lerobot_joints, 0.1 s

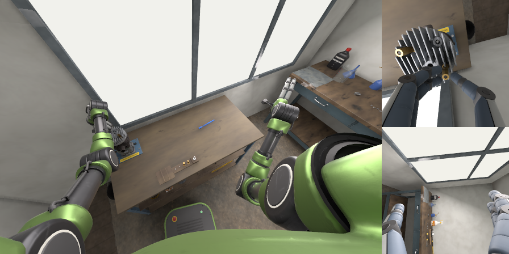R joints 40 10 121 0 -80 0, 547 -615 535, 77 -64 0, 0 0 100, 126, tips 0 -87 139, 12 86 140, -12 85 140. L joints 12 42 50 -38 -79 -104, 708 424 277, 4 -1 -100, 9 100 0, 16, tips 0 19 146, 12 -15 146, -12 -13 146. Torso joints 834. Base. Camera 105 -17 1029, 56 -12 -82, -22 -98 0
{"right_j1.pos": 40.5, "right_j2.pos": 9.6, "right_j3.pos": 121.0, "right_j4.pos": 0.5, "right_j5.pos": -80.5, "right_j6.pos": -0.4, "right_grip.pos": 100, "right_thumb_x.pos": 0.0, "right_thumb_y.pos": -86.9, "right_thumb_z.pos": 138.9, "right_index_x.pos": 11.5, "right_index_y.pos": 85.6, "right_index_z.pos": 139.6, "right_middle_x.pos": -11.5, "right_middle_y.pos": 85.4, "right_middle_z.pos": 139.9, "left_j1.pos": 12.4, "left_j2.pos": 42.3, "left_j3.pos": 50.3, "left_j4.pos": -37.7, "left_j5.pos": -79.0, "left_j6.pos": -104.0, "left_grip.pos": 12, "left_thumb_x.pos": 0.0, "left_thumb_y.pos": 18.6, "left_thumb_z.pos": 145.6, "left_index_x.pos": 11.5, "left_index_y.pos": -15.0, "left_index_z.pos": 146.2, "left_middle_x.pos": -11.5, "left_middle_y.pos": -13.3, "left_middle_z.pos": 146.4, "t1.pos": 833.9, "forward.pos": 0.0, "left.pos": 0.0, "turn_left.pos": 0.0}

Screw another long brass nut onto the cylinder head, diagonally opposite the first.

{"right_j1.pos": 40.5, "right_j2.pos": 9.6, "right_j3.pos": 121.1, "right_j4.pos": 0.5, "right_j5.pos": -80.5, "right_j6.pos": -0.5, "right_grip.pos": 100, "right_thumb_x.pos": 0.0, "right_thumb_y.pos": -86.8, "right_thumb_z.pos": 139.0, "right_index_x.pos": 11.5, "right_index_y.pos": 86.6, "right_index_z.pos": 138.8, "right_middle_x.pos": -11.5, "right_middle_y.pos": 85.5, "right_middle_z.pos": 139.3, "left_j1.pos": 12.3, "left_j2.pos": 47.8, "left_j3.pos": 40.4, "left_j4.pos": -37.8, "left_j5.pos": -93.2, "left_j6.pos": -72.2, "left_grip.pos": 16, "left_thumb_x.pos": 0.0, "left_thumb_y.pos": 19.4, "left_thumb_z.pos": 145.5, "left_index_x.pos": 11.5, "left_index_y.pos": -18.4, "left_index_z.pos": 146.3, "left_middle_x.pos": -11.5, "left_middle_y.pos": -17.6, "left_middle_z.pos": 146.4, "t1.pos": 833.8, "forward.pos": 0.2, "left.pos": 0.1, "turn_left.pos": 0.0}
